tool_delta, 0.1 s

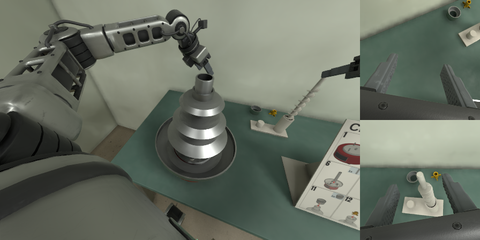R 510 168 375, 6 62 78, 100 1 -8, 63. L 107 212 516, 56 76 33, 50 0 -87, 64. Base. Head 35 45. Camera 494, 0 71 71, 100 0 0

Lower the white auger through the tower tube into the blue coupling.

R498500515500500500462 L500500500
